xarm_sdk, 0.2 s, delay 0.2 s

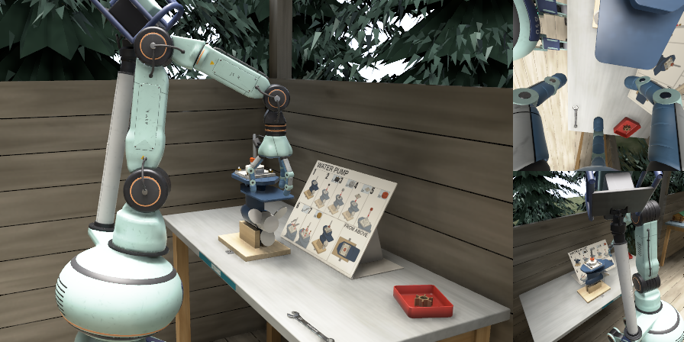R 294 -119 977, 0 0 -100, 92 -39 -1, 93, tips 0 -60 147, 44 25 147, -45 26 147. Base. Camera -430 -1376 1313, 46 87 -20, 88 -47 0
arm.set_servo_cartesian([294.5, -119.0, 977.0, -179.6, -0.1, 67.0])
arm.set_gripper_position(554)
arm.move_thumb(0.0, -59.9, 147.0)
arm.move_index(44.3, 25.4, 146.6)
arm.move_middle(-45.1, 25.9, 146.8)
base.move(0.0, 0.0, 0.0)

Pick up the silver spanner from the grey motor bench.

arm.set_servo_cartesian([280.4, -204.6, 929.5, -179.9, 0.3, 78.0])
arm.set_gripper_position(349)
arm.move_thumb(0.0, -45.8, 146.4)
arm.move_index(26.2, 14.9, 132.7)
arm.move_middle(-28.1, 16.1, 134.3)
base.move(0.1, 0.0, 0.0)
